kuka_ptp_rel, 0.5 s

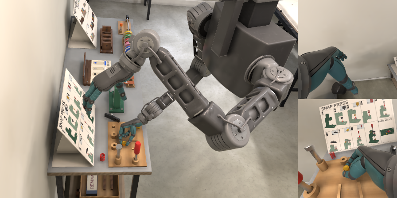R joints -25 5 -11 91 -33 -10 95, 401 -151 31, 44 56 -70, 80 -60 2, 7, tips 15 31 124, 15 61 126, 6 44 70, -10 40 61. L joints 83 28 -48 87 51 -102 40, 633 160 642, 0 0 -100, -100 0 0, 96, tips 15 12 123, 21 -106 124, 4 -106 125, -13 -107 122. Torso joints 545. Base. Camera 911 862 1319, -39 -65 -65, -90 42 12

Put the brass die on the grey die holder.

R: PTP_REL {A1 -4.27, A2 4.93, A3 -1.45, A4 9.24, A5 4.01, A6 -4.75, A7 -0.30}
R: GRIP(0.0)
R: SET_middle({middle_x 0.1, middle_y 0.3, middle_z -4.6})
R: SET_ring({ring_x 0.0, ring_y 1.0, ring_z -3.2})
L: PTP_REL {A1 -0.05, A2 0.02, A3 0.01, A4 0.10, A5 0.02, A6 -0.03, A7 0.07}
